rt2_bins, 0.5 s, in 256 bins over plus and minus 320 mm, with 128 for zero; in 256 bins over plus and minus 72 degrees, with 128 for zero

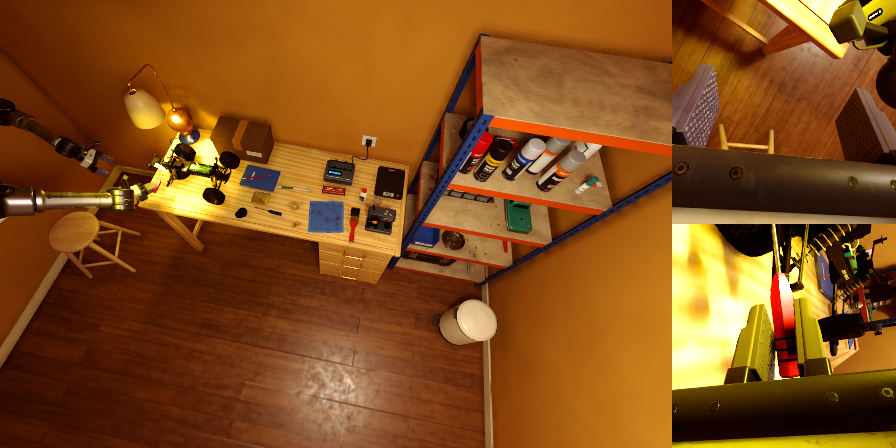R 477 -197 832, 93 -30 -21, 11 -32 94, 18. L 417 9 933, 29 -50 -82, -72 -68 16, 94. Base. Camera 183 -1498 2287, 39 20 -90, 52 -86 3

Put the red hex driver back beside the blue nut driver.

0 124 127 129 140 132 128 255 128 128 128 128 128 128 0 128 128 128
